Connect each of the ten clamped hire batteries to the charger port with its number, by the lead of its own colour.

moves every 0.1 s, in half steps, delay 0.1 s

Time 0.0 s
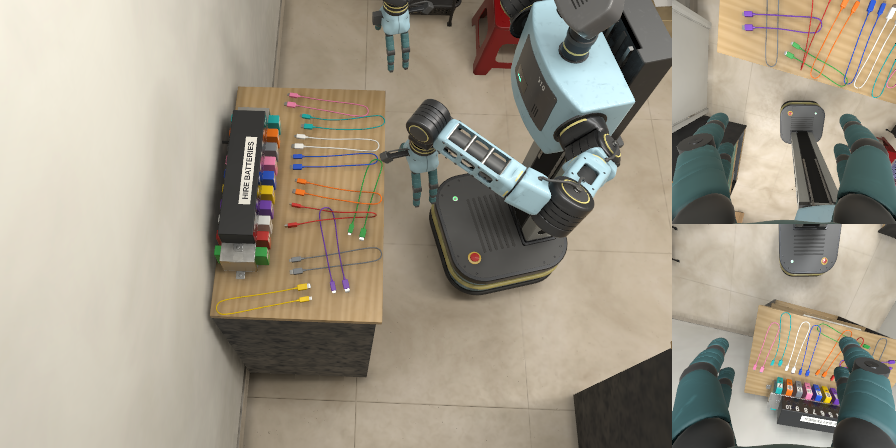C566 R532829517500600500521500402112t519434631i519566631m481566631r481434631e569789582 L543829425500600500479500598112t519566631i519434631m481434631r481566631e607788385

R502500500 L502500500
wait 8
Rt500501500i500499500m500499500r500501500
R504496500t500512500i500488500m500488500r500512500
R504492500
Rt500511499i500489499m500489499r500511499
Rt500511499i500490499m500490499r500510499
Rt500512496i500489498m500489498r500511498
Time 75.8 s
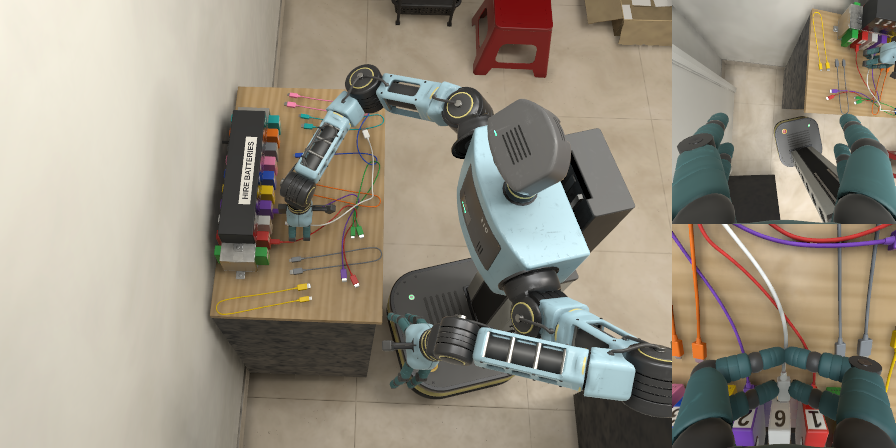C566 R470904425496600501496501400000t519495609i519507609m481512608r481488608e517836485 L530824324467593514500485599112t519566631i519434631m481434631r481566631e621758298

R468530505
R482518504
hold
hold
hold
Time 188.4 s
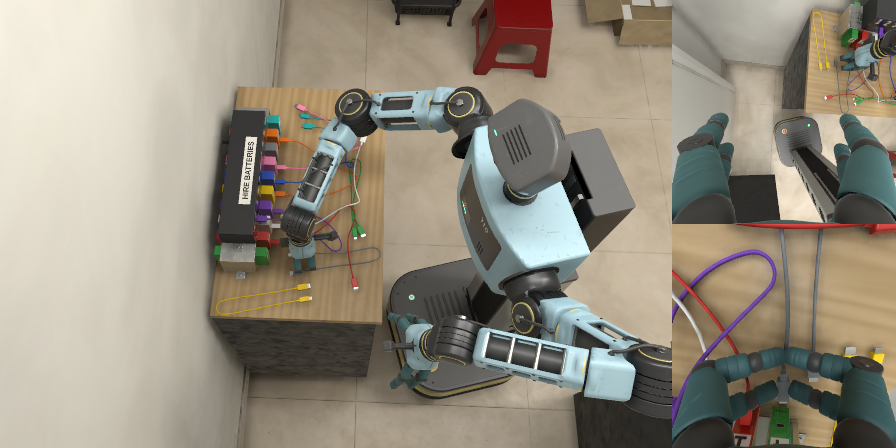C566 R475904406500600500512500401000t519495608i519507608m481511608r481487607e511835472 L530824324467593514500485599112t519566631i519434631m481434631r481566631e621758298

R504392506500512500500e490456520
R504378506500528500500e490454518
R506370506500544500500e490456512
R508372506498556498500e492458512
R508378506492566496500
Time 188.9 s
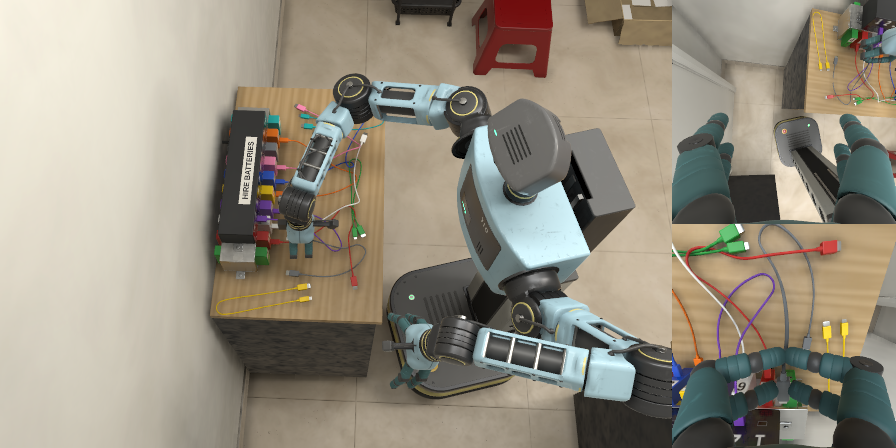C566 R475878407499600499490499401000t519495608i519507608m481511608r481487607e509826477 L530824324467593514500485599112t519566631i519434631m481434631r481566631e621758298

R510382506486572496500
R510388506480574494500
R512392504474576491500
R514394504470576485500
R516396504466576483500
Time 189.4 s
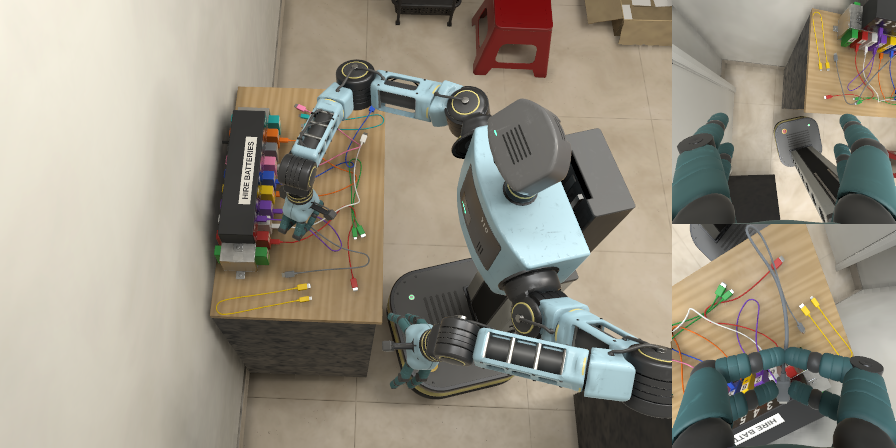C566 R477854408500599484439487422000t519495608i519507608m481511608r481487607e510820483 L530824324467593514500485599112t519566631i519434631m481434631r481566631e621758298

R516398504464576479500
R518400502462574475500e517478536
R518400502465572471500
R518396502465570467500
R518394504467566465500
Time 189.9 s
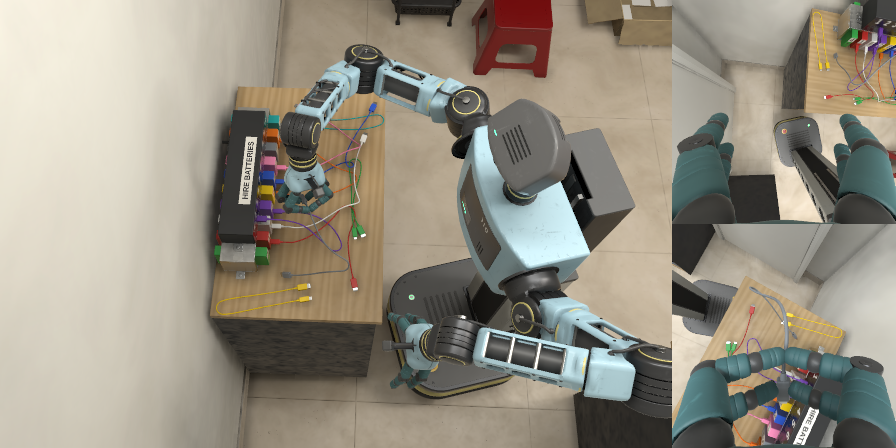C566 R481832408501591458406487470000t519495608i519507608m481511608r481487607e514816490 L530824324467593514500485599112t519566631i519434631m481434631r481566631e621758298

R520390504471562463500
R520384504477558464500
R518382504483550466500
R516386504491538474500
R512396502496526482500
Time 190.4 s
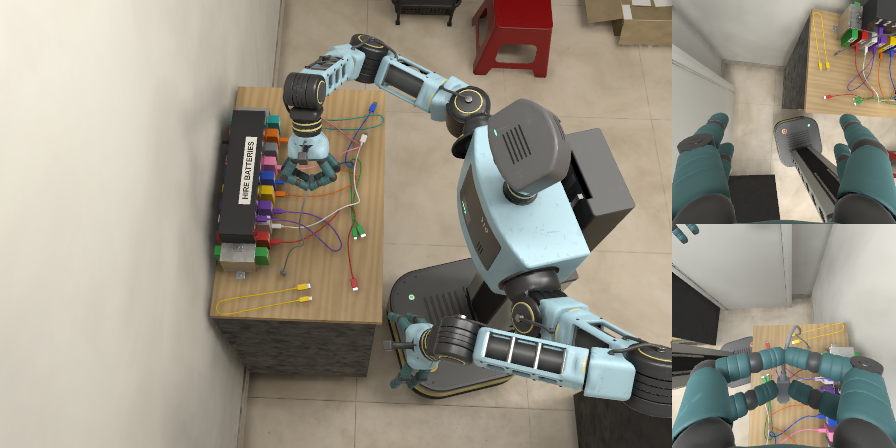C566 R484807408502582443401510511000t519495608i519507608m481511608r481487607e514809491 L530824324467593514500485599112t519566631i519434631m481434631r481566631e621758298

R508416500
R506438500500506496500
R504464500
hold
hold
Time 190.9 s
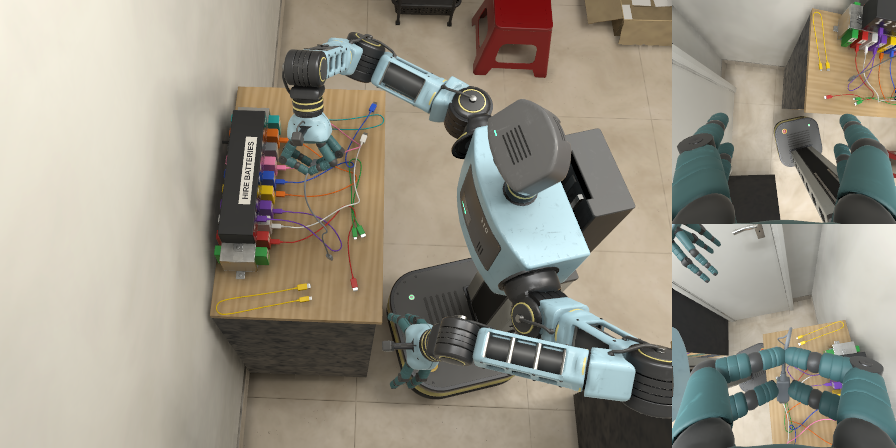C566 R485795408502582443403514517000t519495608i519507608m481511608r481487607e512803487 L530824324467593514500485599112t519566631i519434631m481434631r481566631e621758298

hold
hold
hold
hold
hold
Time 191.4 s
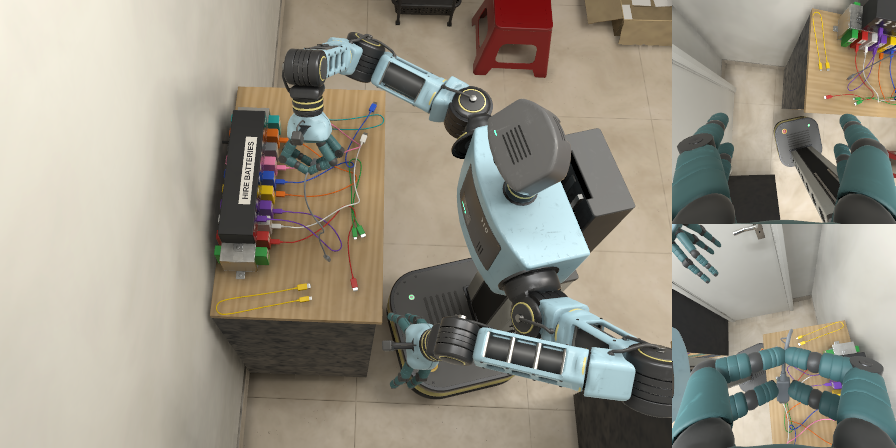C566 R485795408502582443403514517000t519495608i519507608m481511608r481487607e512803487 L530824324467593514500485599112t519566631i519434631m481434631r481566631e621758298

hold
hold
hold
hold
hold
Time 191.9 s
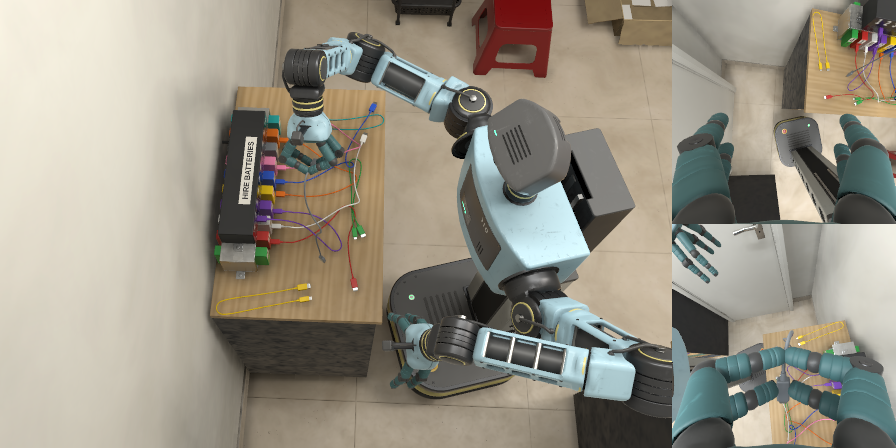C566 R485795408502582443403514517000t519495608i519507608m481511608r481487607e512803487 L530824324467593514500485599112t519566631i519434631m481434631r481566631e621758298

hold
hold
hold
hold
hold
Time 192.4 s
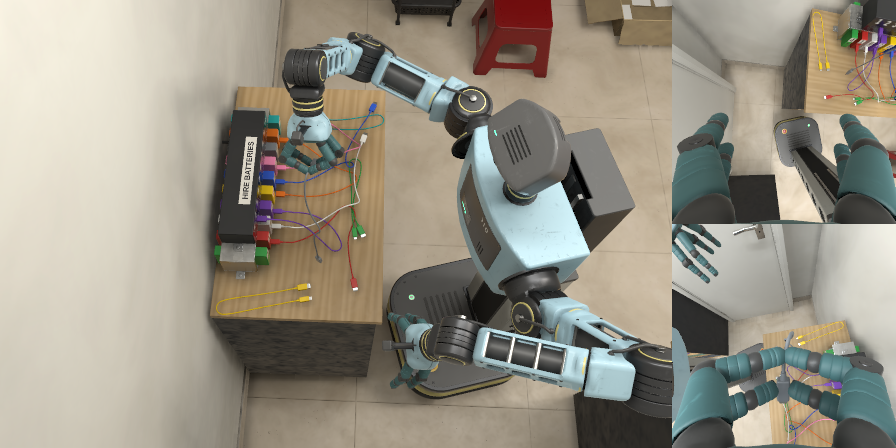C566 R485795408502582443403514517000t519495608i519507608m481511608r481487607e512803487 L530824324467593514500485599112t519566631i519434631m481434631r481566631e621758298

hold
hold
hold
hold
hold
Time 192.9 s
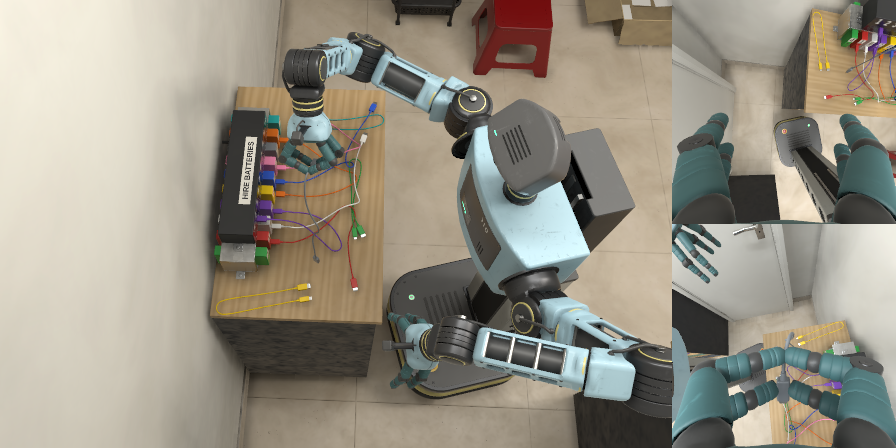C566 R485795408502582443403514517000t519495608i519507608m481511608r481487607e512803487 L530824324467593514500485599112t519566631i519434631m481434631r481566631e621758298

hold
hold
hold
hold
hold
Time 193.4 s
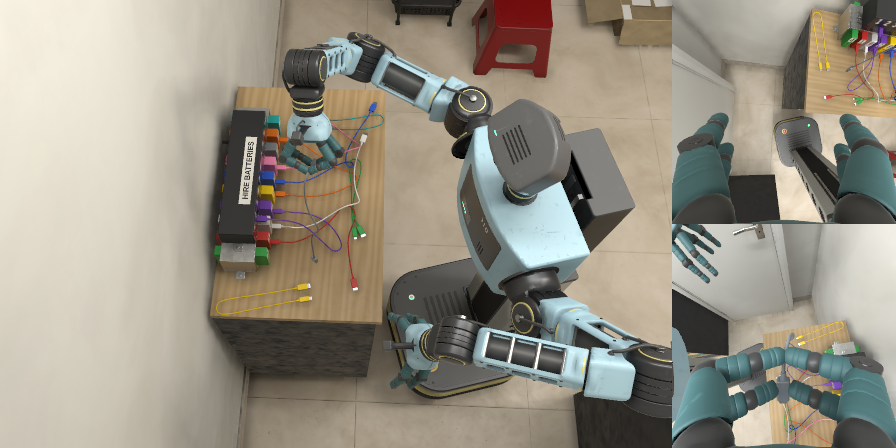C566 R485795408502582443403514517000t519495608i519507608m481511608r481487607e512803487 L530824324467593514500485599112t519566631i519434631m481434631r481566631e621758298

hold
hold
hold
hold
hold
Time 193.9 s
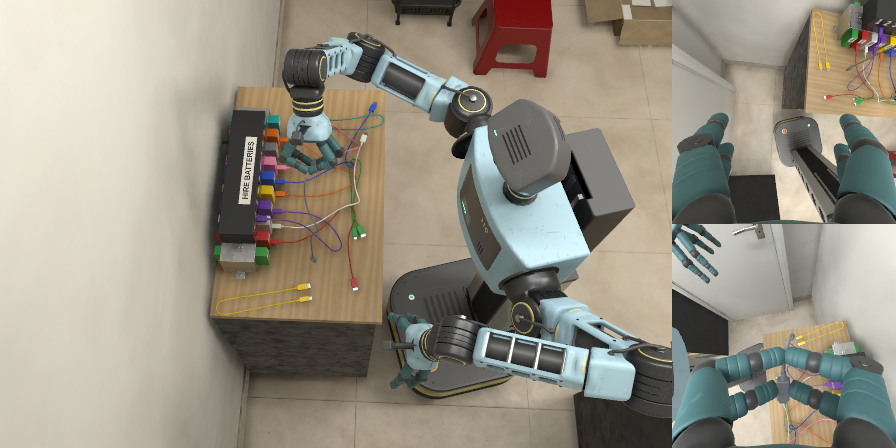C566 R485795408502582443403514517000t519495608i519507608m481511608r481487607e512803487 L530824324467593514500485599112t519566631i519434631m481434631r481566631e621758298

hold
hold
hold
hold
hold
R506498496500502498500
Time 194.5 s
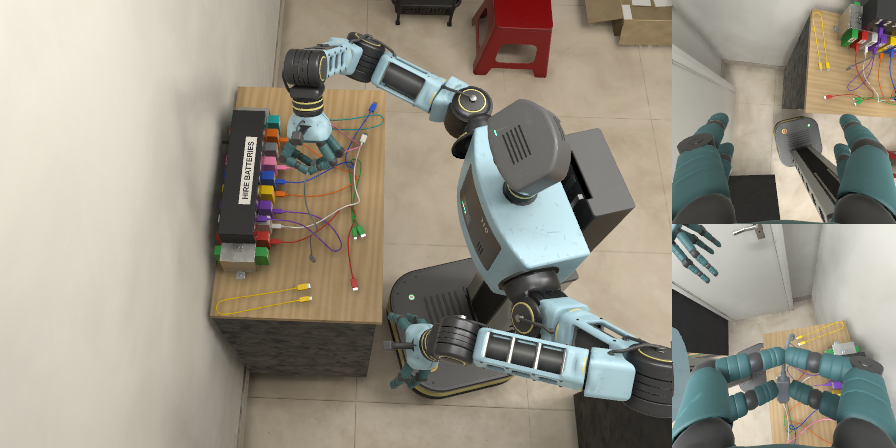C566 R485795408502582443403514517000t519495608i519507608m481511608r481487607e512803487 L530824324467593514500485599112t519566631i519434631m481434631r481566631e621758298

R512500490500502496500
R520504482500502492500e498496496
R524508476500502492500
R527516475500500492500
R526524477
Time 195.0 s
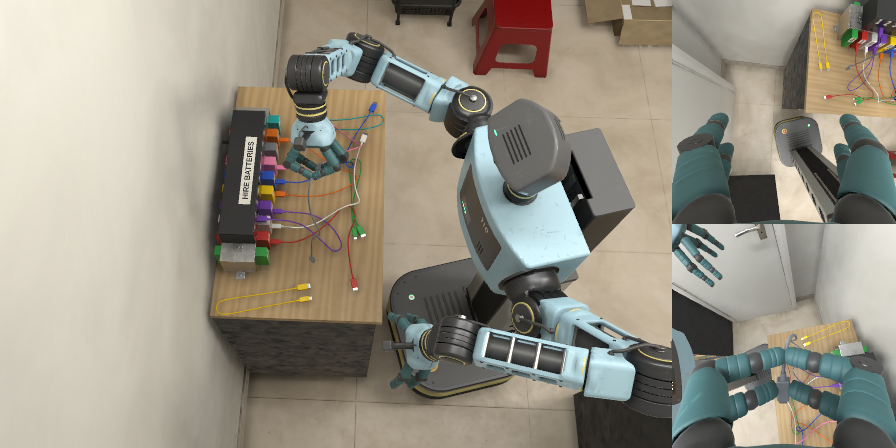C566 R489796404505582443404519519000t519495608i519507608m481511608r481487607e511803486 L530824324467593514500485599112t519566631i519434631m481434631r481566631e621758298

R524526478500498496500
R524524478500498496500
R526522477500496494500
R526520477
R524526478500494496500
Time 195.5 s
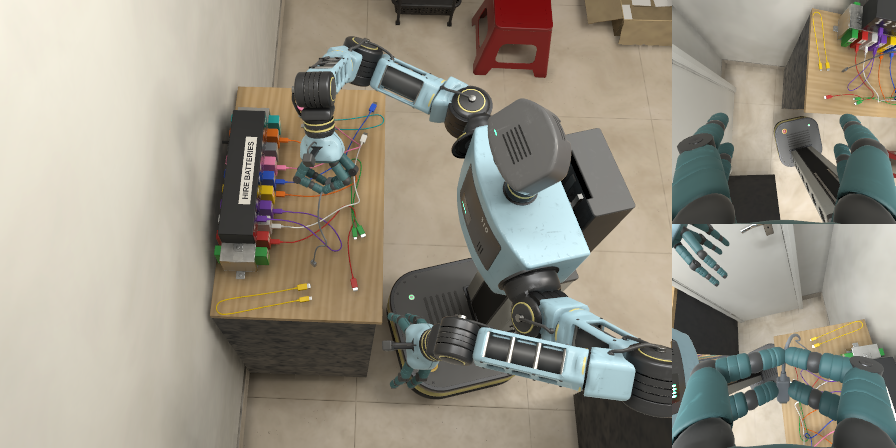C566 R494802399509582443404522517000t519495608i519507608m481511608r481487607e511805485 L530824324467593514500485599112t519566631i519434631m481434631r481566631e621758298

R522532484
R516538496
R512542512500498502500
R509554532502500504500
R513568554506502508500
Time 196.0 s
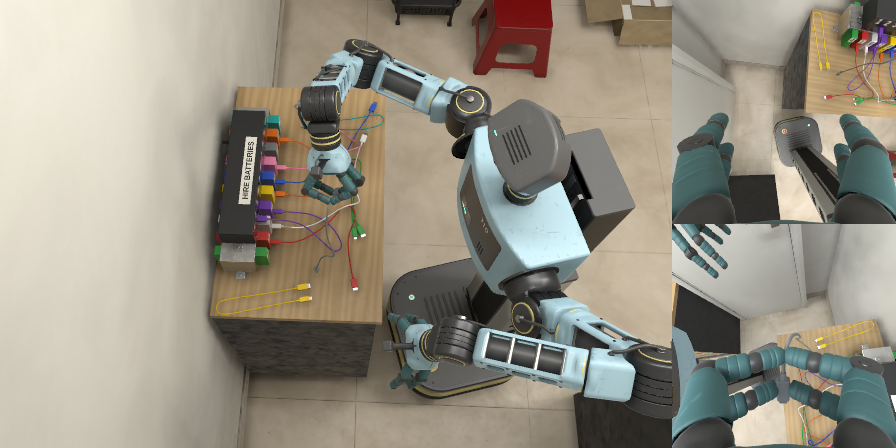C566 R497810399510582444404522515000t519495608i519507608m481511608r481487607e513810489 L530824324467593514500485599112t519566631i519434631m481434631r481566631e621758298

R516582578512502510500
R520588598516504514500
R520592608522504514500
R520594612528502515500
R518594610534502513500
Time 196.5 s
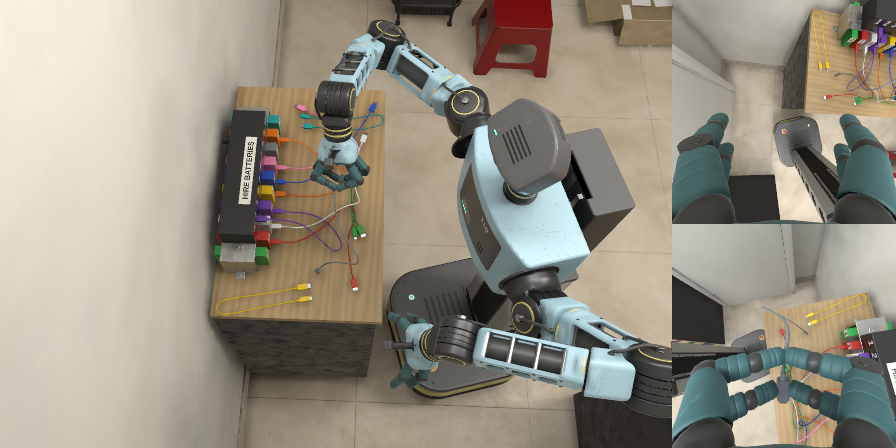C566 R500830419500588453402510520000t519495608i519507608m481511608r481487607e530813507 L530824324467593514500485599112t519566631i519434631m481434631r481566631e621758298

R514596608538500511500
R510594604540490511500
R508592600540478511500
R504586594538460511500
R502582590536448509500
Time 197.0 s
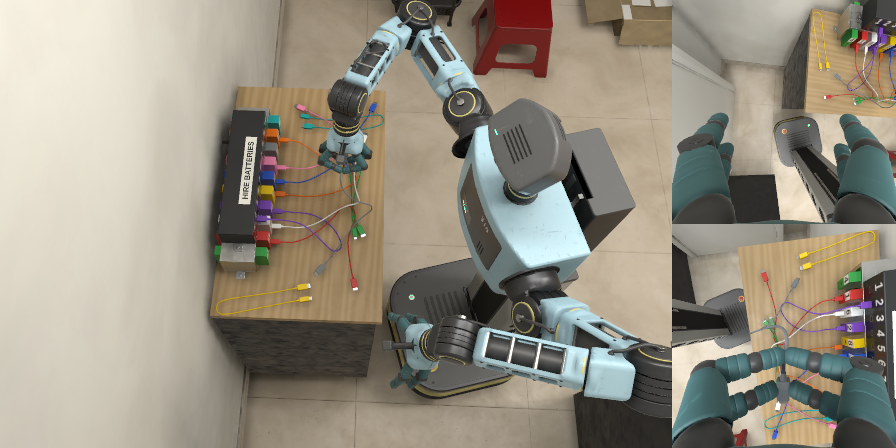C566 R501851442495598479401497510000t519495608i519507608m481511608r481487607e546809517 L530824324467593514500485599112t519566631i519434631m481434631r481566631e621758298

R498574586532438507500
R494570584528432505500
R490566582524426502500
R486564580520424500500
R480564576514422500500
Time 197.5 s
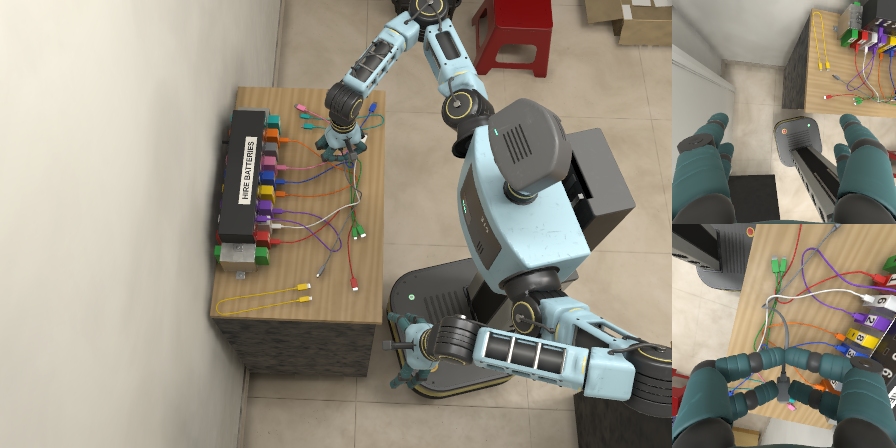C566 R500866461498600496409496459000t519495608i519507608m481511608r481487607e553806519 L530824324467593514500485599112t519566631i519434631m481434631r481566631e621758298

R475566572512422500500
R467566567508422500500
R457568561506422502500
R447570551502424502500
R439572543502424502500
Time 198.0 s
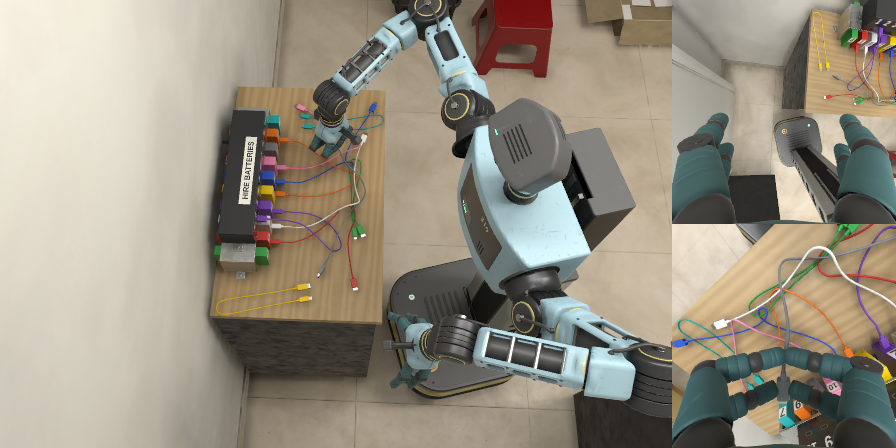C566 R492881476499600501446500416000t519495608i519507608m481511608r481487607e552807519 L530824324467593514500485599112t519566631i519434631m481434631r481566631e621758298

R431578535500428502500
R427582525500434504500
R428586517500444504500
R430586513502456504500e447552469
R438576509502472504500e451548467
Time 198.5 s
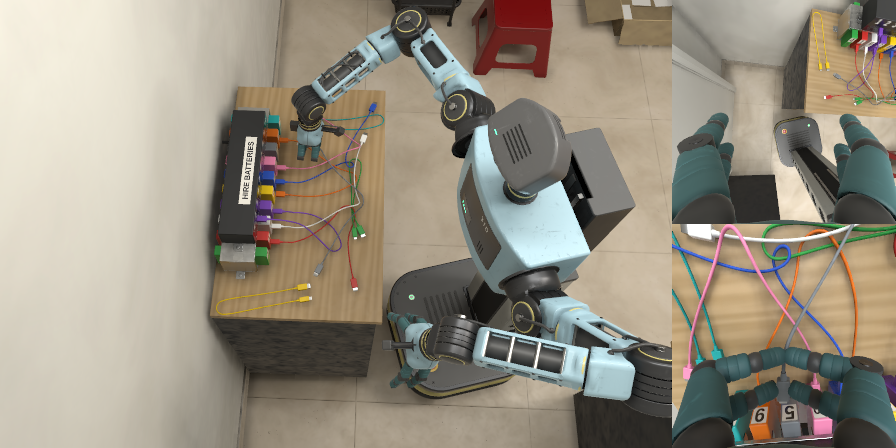C566 R477900482498600500490499401000t519495608i519507608m481511608r481487607e542819514 L530824324467593514500485599112t519566631i519434631m481434631r481566631e621758298

R446560505
R458542501
R468528497
R480514496
hold
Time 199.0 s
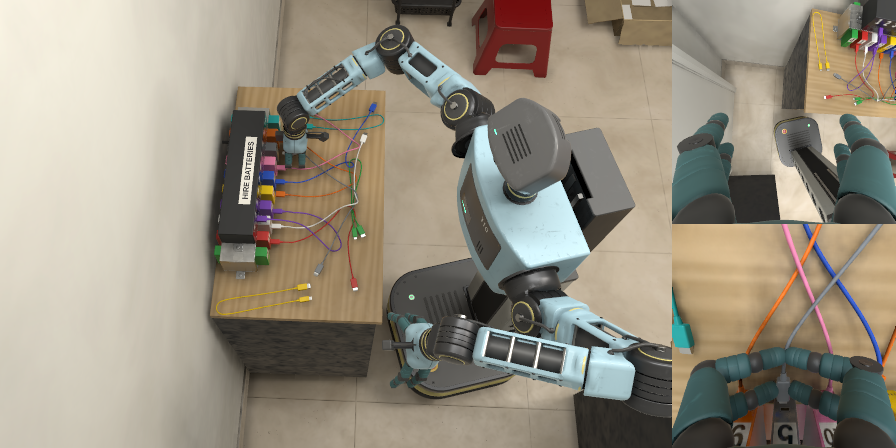C566 R467909483497600500496500400000t519495608i519507608m481511608r481487607e535826509 L530824324467593514500485599112t519566631i519434631m481434631r481566631e621758298

hold
hold
hold
R498496498t500506495i500490493m500491494r500510494
R494494498500502502500t500507495i500489492m500490493
R492494498
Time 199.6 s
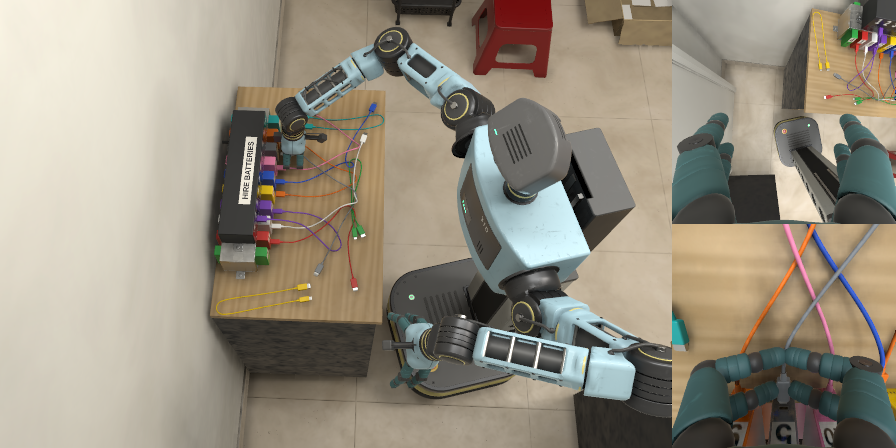C566 R466909482497600500496500400000t519495608i519507608m481511608r481488608e535826508 L530824324467593514500485599112t519566631i519434631m481434631r481566631e621758298

R492496500
R492498500r500510493
R492498500
R492498500
hold
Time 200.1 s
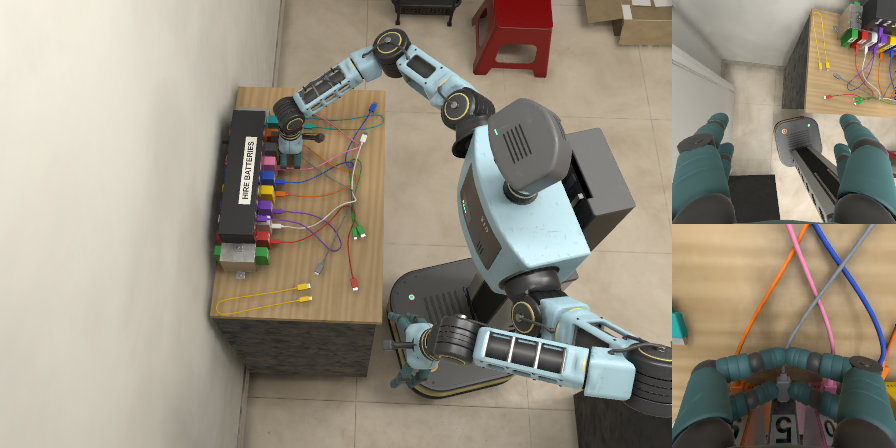C566 R465909483496600500495500400000t519495608i519507608m481511607r481488608e534827507 L530824324467593514500485599112t519566631i519434631m481434631r481566631e621758298

R494500500
hold
hold
hold
R494500500t500510491i500484486m500485488r500515488
R490500500t500513489i500481482m500482484r500519484
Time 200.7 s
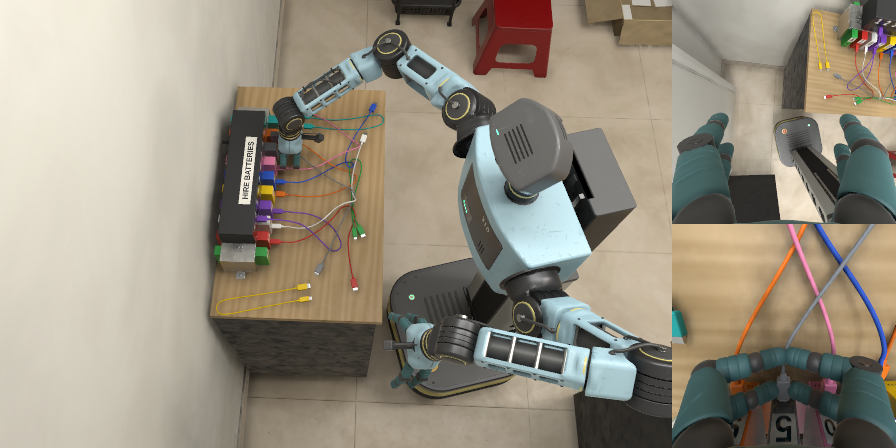C566 R465909483496600500495500400000t519495608i519507608m481511607r481488608e534827507 L530824324467593514500485599112t519566631i519434631m481434631r481566631e621758298

R488500500t500513488i500481481m500482483r500519483
R488500500m500482483
R486500500
R484502500
hold
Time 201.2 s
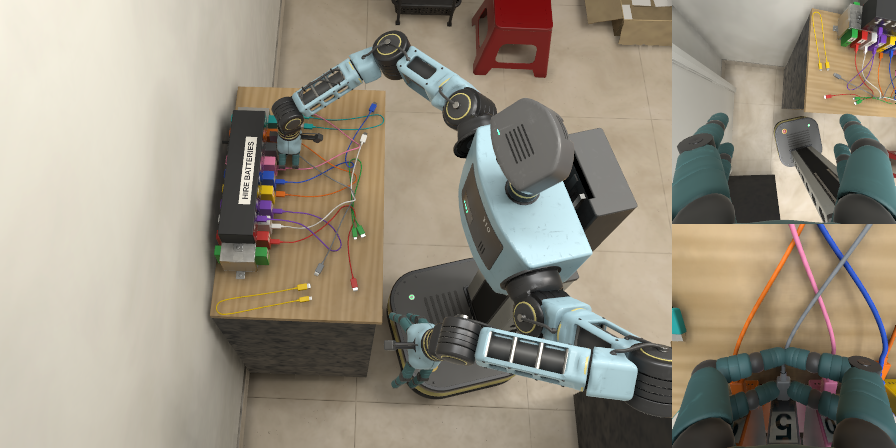C566 R463909483496600500495500400000t519495608i519506608m481510607r481488607e533827506 L530824324467593514500485599112t519566631i519434631m481434631r481566631e621758298

hold
hold
R494500500i500482482m500482484
R498500500t500508492i500487487m500486489r500515488
R500498498t500498498i500498496m500495497r500506497
R502498498t500491501i500507501m500503501r500499501
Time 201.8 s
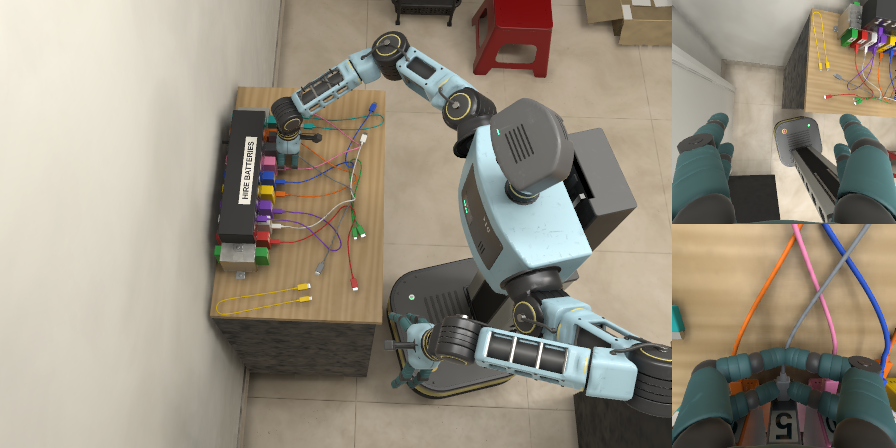C566 R463909483495600500495500400000t519495608i519506608m481511607r481488608e533827507 L530824324467593514500485599112t519566631i519434631m481434631r481566631e621758298

R502498498t500490502i500509502m500504502r500498502
R502498498t500491502i500509503m500504502
R504496498t500497500i500504501
R506492498m500501500
R508480498t500501500
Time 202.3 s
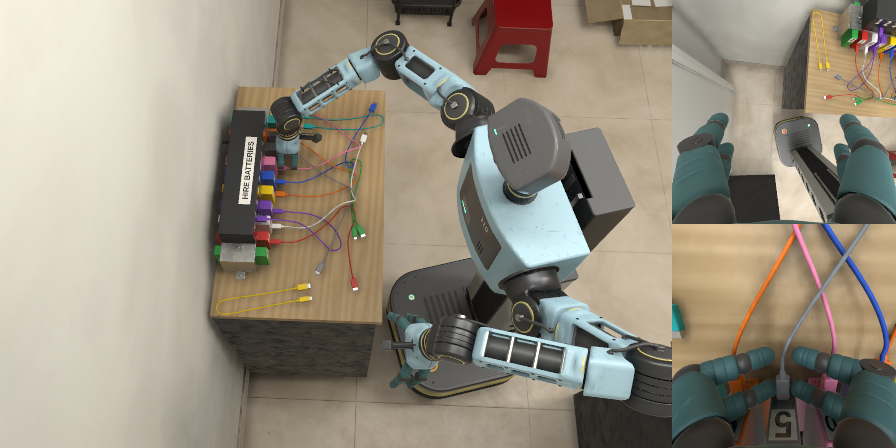C566 R463909482496600500495500400014t519484609i519515609m481515610r481485610e533827507 L529824324467593514500485599112t519566631i519434631m481434631r481566631e621758298

R510466498r500500499
R516442498m500499500
R520420498500500498500
R524402490r500501500
R525398474
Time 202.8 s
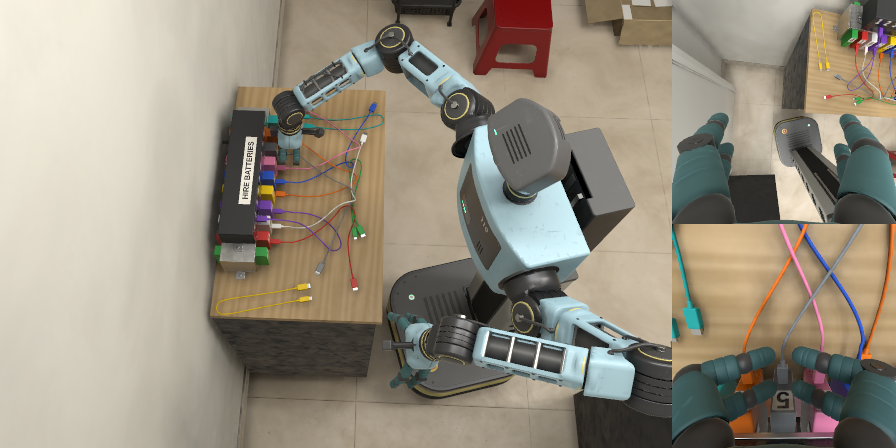C566 R466898482496600500495500400013t519485609i519515609m481514609r481485609e537821511 L530824324467593514500485599112t519566631i519434631m481434631r481566631e621758298

R521418442500500496500
R518450412
R510492392498500494500
R506526390e453530461
R506554406
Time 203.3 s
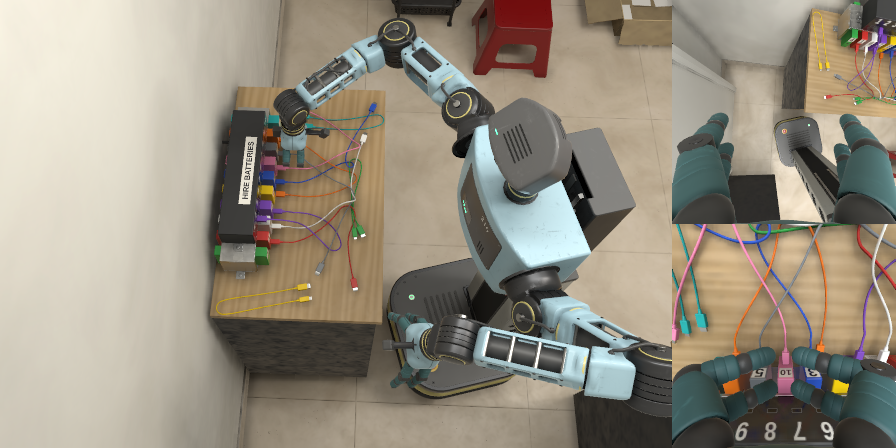C566 R469886467498600500495500400013t519485609i519515609m481514609r481486609e533823508 L530824324467593514500485599112t519566631i519434631m481434631r481566631e621758298

R505566426500500498500
R505560450
R503546468
R502528484
hold
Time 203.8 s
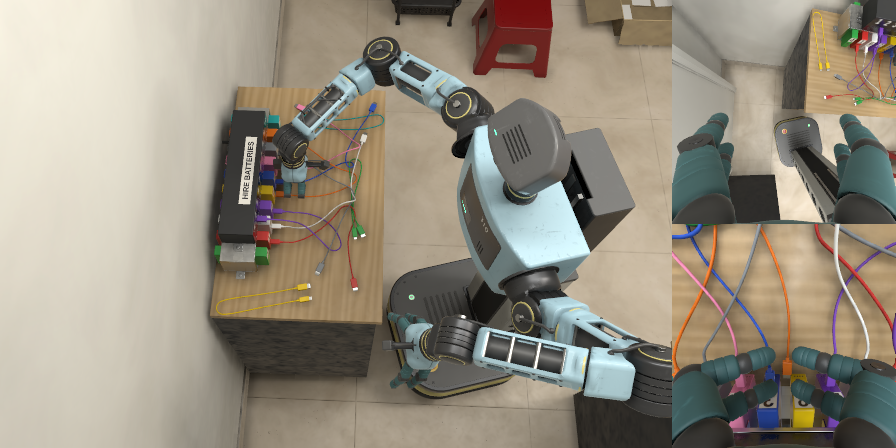C566 R470898454500600500495500400013t519485609i519515609m481514609r481486609e527829502 L530824324467593514500485599112t519566631i519434631m481434631r481566631e621758298

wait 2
R502498500
hold
R506504498
R516516498
R530534497
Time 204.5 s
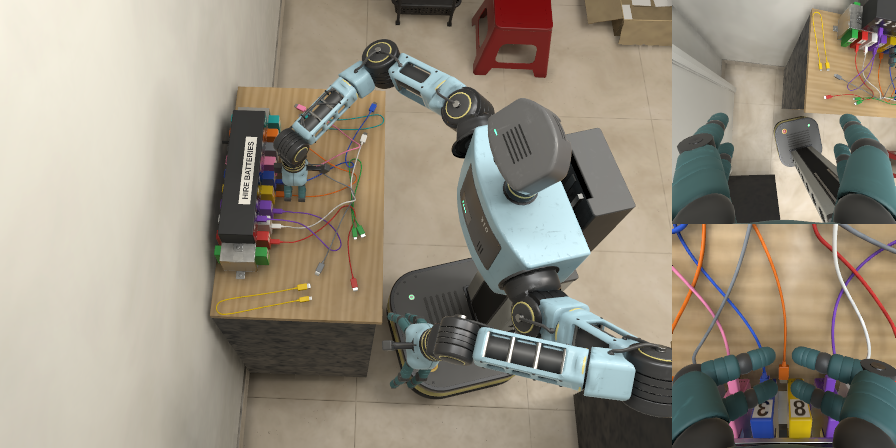C566 R470900453500600500495500400013t519485609i519515609m481514609r481486609e528829502 L530824324467593514500485599112t519566631i519434631m481434631r481566631e621758298

R542554495
R544564495
R530564497
R516554496
R508540498
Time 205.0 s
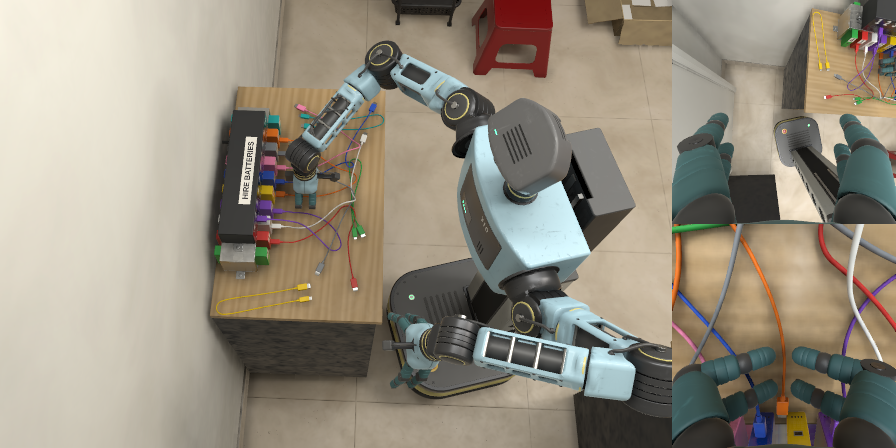C566 R477912452500600500495500400013t519485609i519515609m481514609r481486609e530833502 L530824324467593514500485599112t519566631i519434631m481434631r481566631e621758298

R504524500
R502512500
Rt500505500i500495500m500495500r500505500
Rt500504501i500496501
Rt500504501i500496501
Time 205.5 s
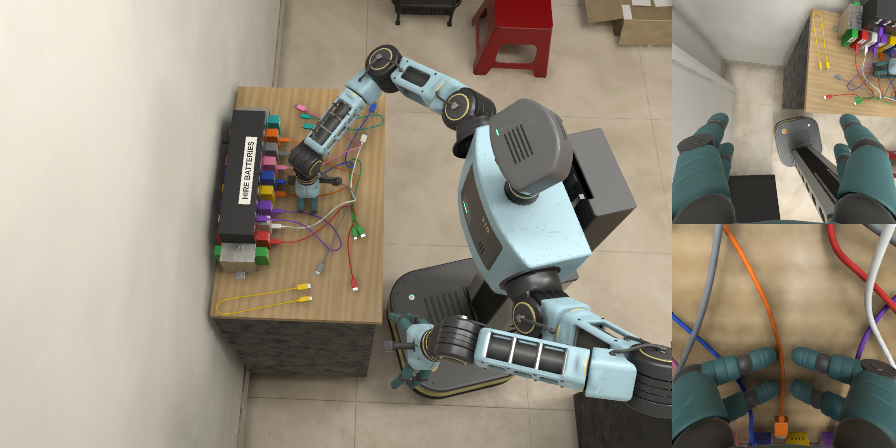C566 R477915452500600500495500400008t519488608i519512608m481511608r481489608e530834501 L530824324467593514500485599112t519566631i519434631m481434631r481566631e621757298

Rt500504501i500496501m500496501r500504501
Rt500504501i500496501m500496501r500504501
Rt500504501i500496501m500496501r500504501
Rt500504501i500496501m500496501r500504501
Rt500504501i500496501m500496501r500504501
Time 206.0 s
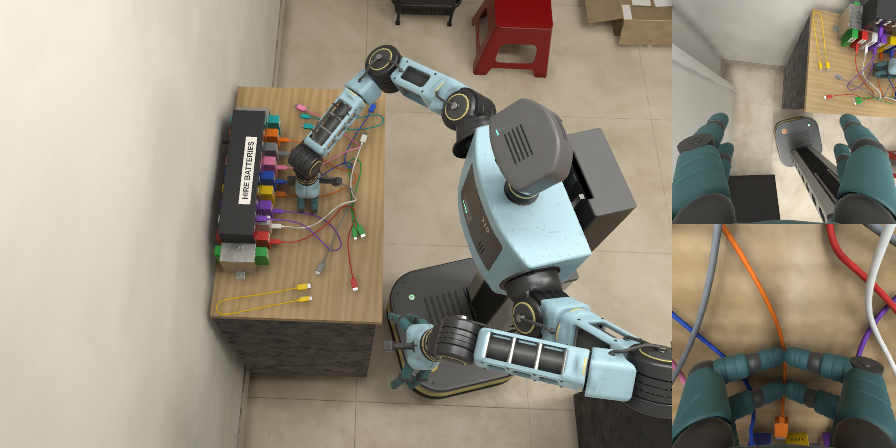C566 R477915452499600500495500400000t519494608i519507608m481507609r481493609e530834501 L530824324467593514500485599112t519566631i519434631m481434631r481566631e621758298

Rt500505500i500495500m500495500r500505500
Rt500505500i500495500
Ri500494499m500494499r500506499
Rt500502498i500497498m500497498r500503498
Rt500504497i500494496m500494496r500505496
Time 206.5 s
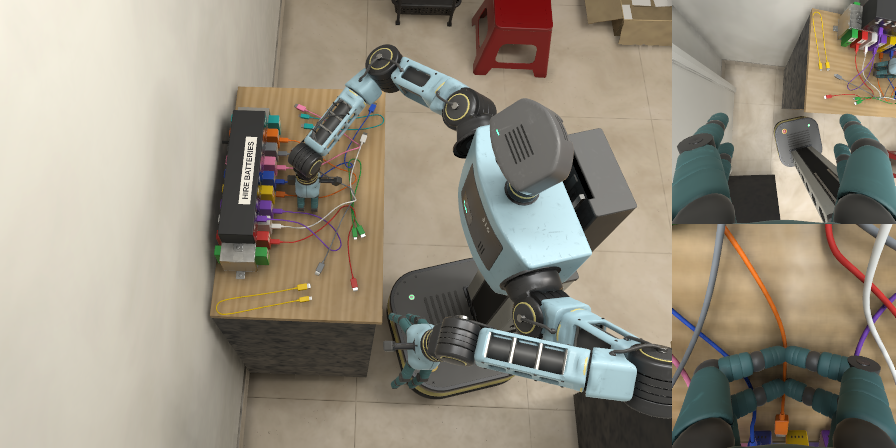C566 R477914452499600500495500400000t519495611i519507610m481506611r481494611e530833501 L530824324467593514500485599112t519566631i519434631m481434631r481566631e621758298

Rt500506496i500492494m500492494r500508494
Rt500506496
Rm500492494
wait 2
R514504502500500496500
R528496501500500492500
R548490499498500486500
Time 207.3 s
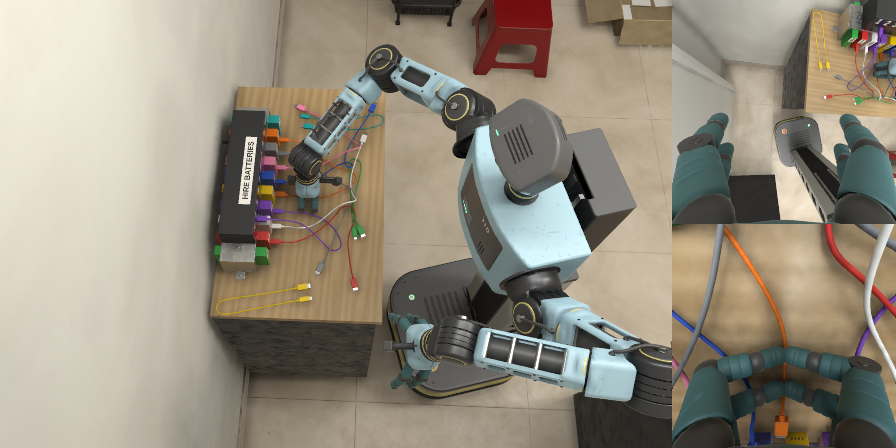C566 R479915452501600500495500400000t519495610i519507610m481506610r481494610e530833502 L530824324467593514500485599112t519566631i519434631m481434631r481566631e621758298

R562484497498500480500
R570486497498498476500r500508494
R570492497499498474500
R562498497500500478500
R550502497500500484500
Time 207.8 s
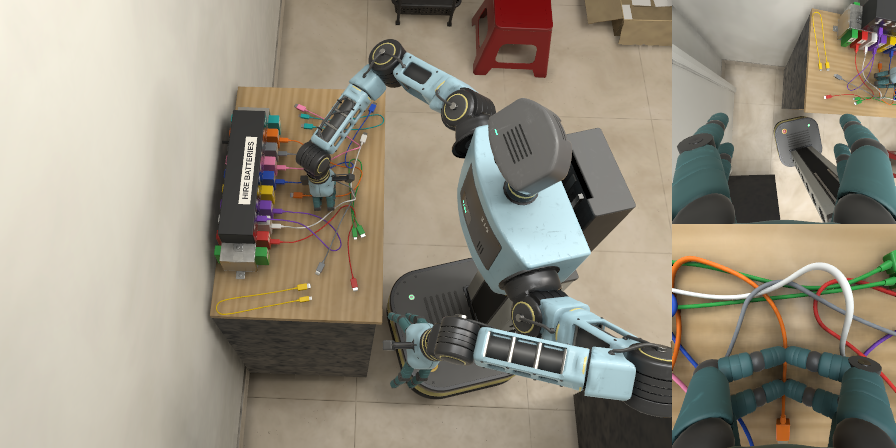C566 R493913451517599499495500400000t519495610i519507610m481506610r481494610e533832504 L530824324467593514500485599112t519566631i519434631m481434631r481566631e621758298

R532502499
hold
hold
hold
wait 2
Rt500502497i500495496m500496496r500504496
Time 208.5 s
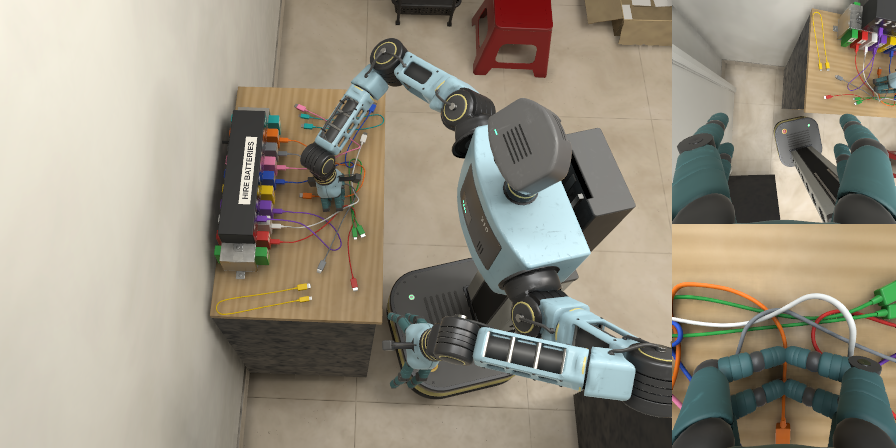C566 R497913451521598499495500400000t519495610i519507610m481506610r481494610e533832505 L530824324467593514500485599112t519566631i519434631m481434631r481566631e621758298

Rt500495498i500502498m500503498r500497498
Rt500491499i500507499m500508499r500492499
Rt500491500m500508500r500491500
Rr500494501
hold
hold
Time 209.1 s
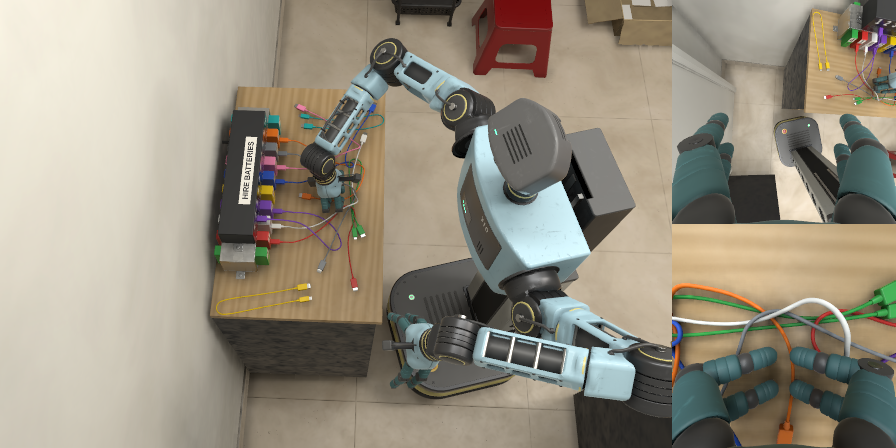C566 R497913451521598499495500400012t519486609i519514609m481514609r481486609e533832505 L530824324467593514500485599112t519566631i519434631m481434631r481566631e621758298

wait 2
R502498500
R502492500
R502486500
R502476500
R500464500t500498500i500503500m500502500r500497500
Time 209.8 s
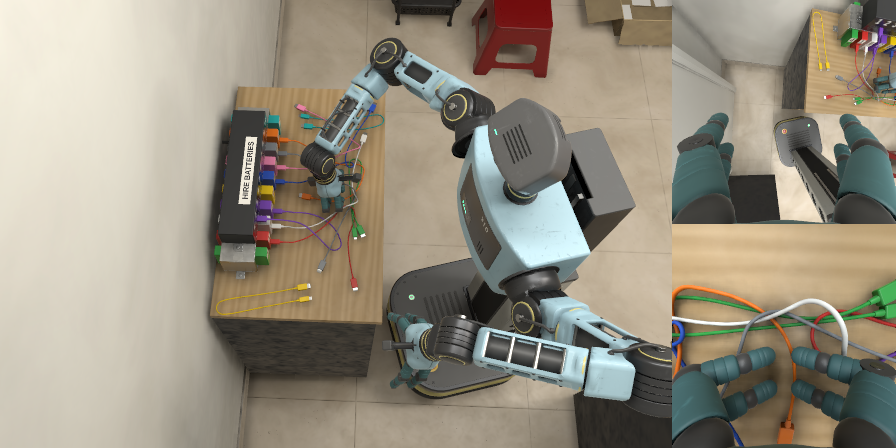C566 R497912451521598499495500400013t519485609i519514609m481515609r481486609e533831505 L530824324467593514500485599112t519566631i519434631m481434631r481566631e621758298

R488446500500500504500
R470434501500502510500m500502500
R446444505500504516500
R424462504502504524500
R414482506502504524500
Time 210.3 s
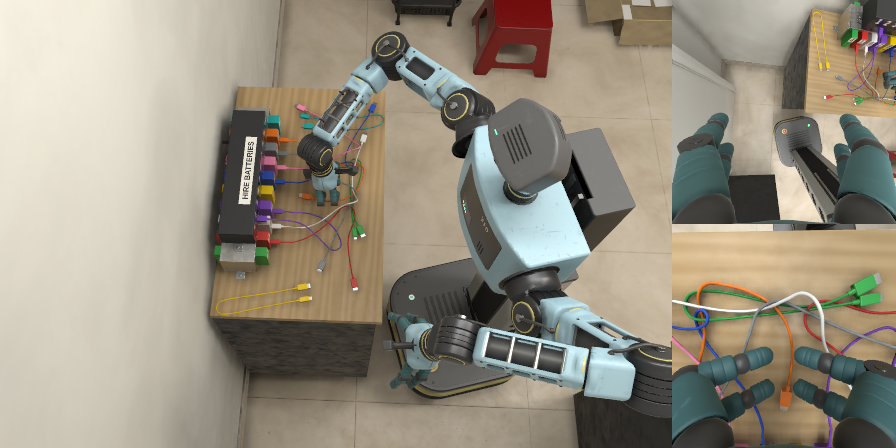C566 R490901452514599499494499400017t519483609i519517609m481517609r481483609e533828506 L530824324467593514500485599112t519566631i519434631m481434631r481566631e621758298

R414492504502504524500e478500484
R430498505502502518500
R448500503502502512500
R470500503
R486498502500500504500
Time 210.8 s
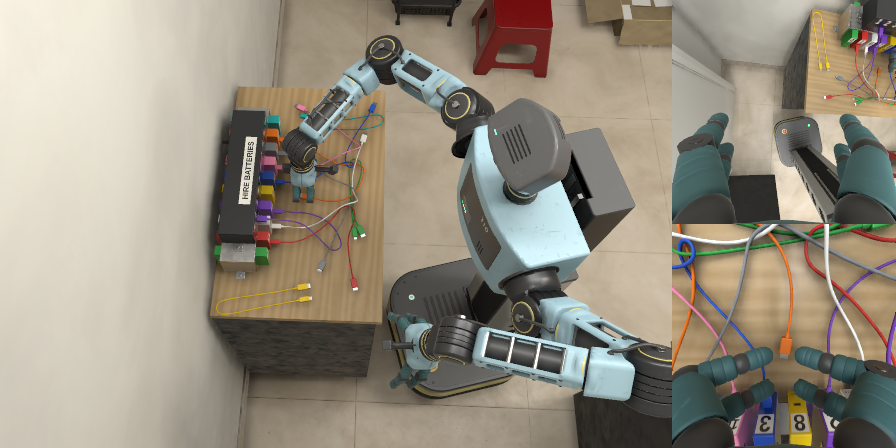C566 R474899453501600500492500400018t519483609i519517609m481517609r481483609e529828503 L530824324467593514500485599112t519566631i519434631m481434631r481566631e621758298

hold
hold
R502500500
hold
hold
R512510496500504500500
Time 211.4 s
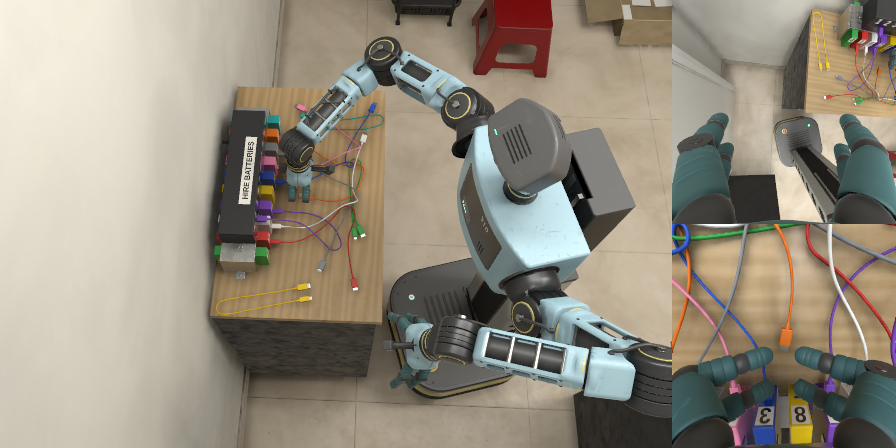C566 R473899453500600500492500400018t519483609i519517609m481517609r481483609e529828503 L530824324467593514500485599112t519566631i519434631m481434631r481566631e621758298

R522524492500510500500
R536544491500518500500
R542560489500524500500
R536566491500522500500
R524562492500514500500
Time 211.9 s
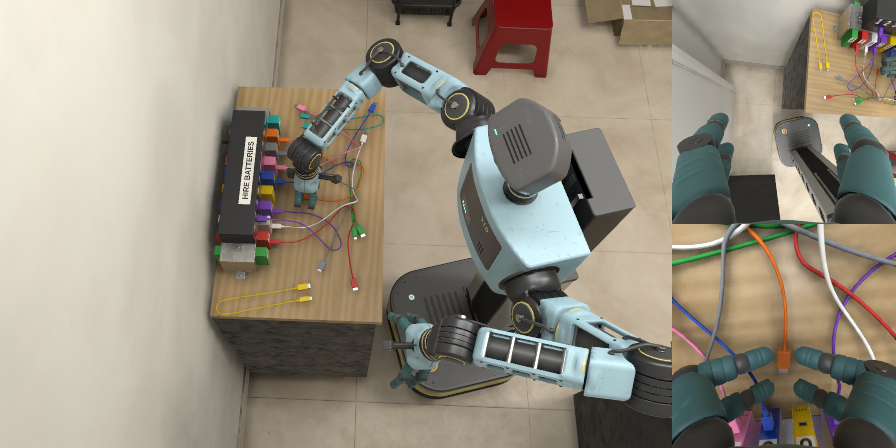C566 R479909451500600500480500402018t519483609i519517609m481517609r481483609e531831503 L530824324467593514500485599112t519566631i519434631m481434631r481566631e621758298

R512548496
R504534498
R502518500
Rt500505500i500495500m500495500r500505500
Rt500504501i500496501r500504501
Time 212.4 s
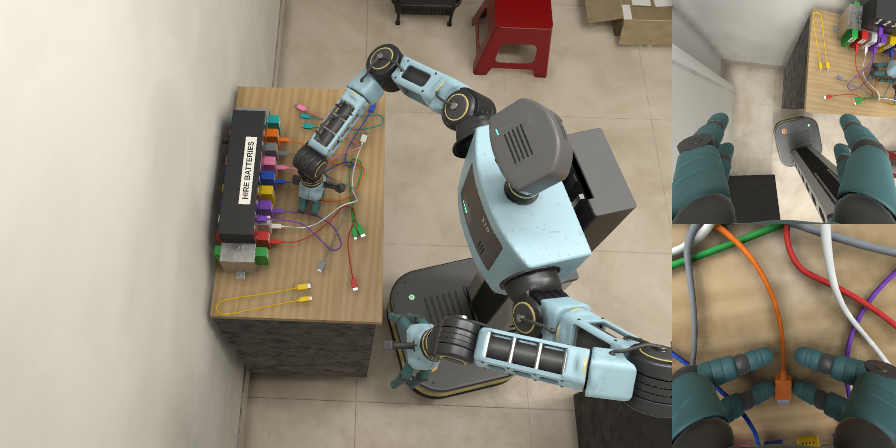C566 R480915450500600500477500403015t519484608i519516608m481516608r481484608e531834502 L530824324467593514500485599112t519566631i519434631m481434631r481566631e621757298

Rt500504501i500496501r500504501
Rt500504501i500496501m500502501r500498501
Rt500504501i500496501
Rt500504501i500496501
Rt500504501i500496501
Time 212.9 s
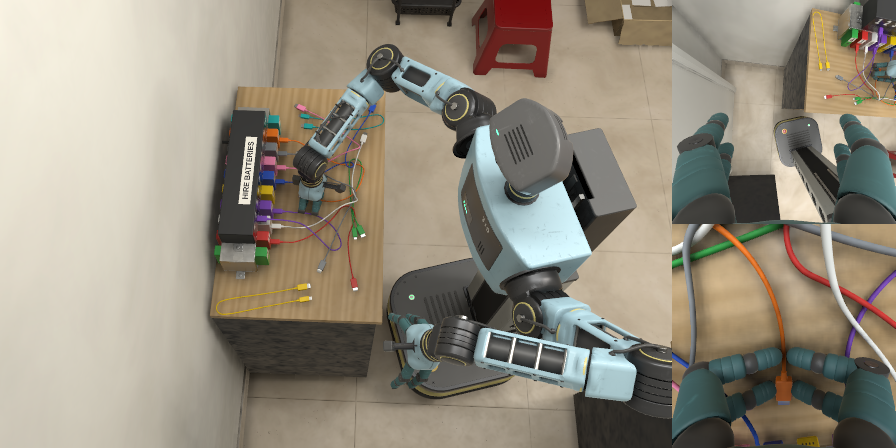C566 R480915450500600500477500403001t519492608i519509608m481514608r481485608e531834502 L530824324467593514500485599112t519566631i519434631m481434631r481566631e621757298

Rt500504501i500496501
Rt500504501i500496501
Rt500502501
Rt500501500i500498499m500498500r500502500
Rt500502498i500496497m500495498r500505498
Rt500504497i500494496m500493497r500507497
hold
